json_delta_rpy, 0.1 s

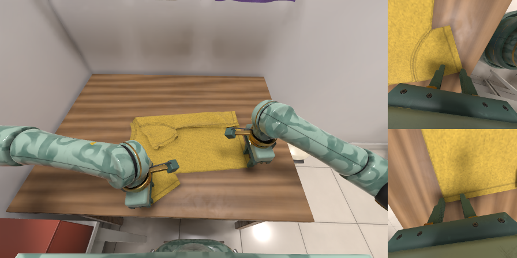R 412 -183 58, 0 -1 -100, 100 9 -1, 36. L 299 130 63, 0 0 -100, -100 -9 0, 36. Base. Head 0 54. Camera 173 0 561, 58 0 -81, 0 -100 0

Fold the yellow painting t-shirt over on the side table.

{"right": {"position": {"x": -0.1, "y": -0.2, "z": -5.3}}, "left": {"position": {"x": 0.1, "y": 0.4, "z": -5.1}}}
